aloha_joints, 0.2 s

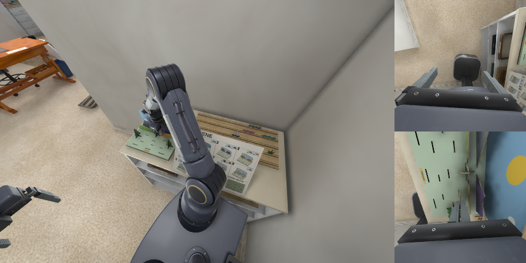R joints 4 38 -25 93 -5 44 149, 473 -379 931, -1 0 -100, 21 -98 0, 2. L joints -30 16 -12 96 -16 76 23, 420 150 1153, 0 0 -100, 0 -100 0, 110. Torso joints 582. Base. Head -58 52. Camera 13 -64 1589, 33 -53 -79, -85 -53 0
[-0.519, 0.277, -0.206, 1.673, -0.286, 1.320, 0.406, 1.00, 0.062, 0.661, -0.438, 1.620, -0.092, 0.774, 2.596, 0.02, 0.582, 0.000, 0.000, 0.000, -1.010, 0.901]

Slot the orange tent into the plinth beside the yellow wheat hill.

[-0.519, 0.277, -0.206, 1.673, -0.286, 1.320, 0.406, 1.00, 0.079, 0.710, -0.430, 1.620, -0.076, 0.720, 2.592, 0.00, 0.582, 0.000, 0.000, 0.000, -1.010, 0.901]
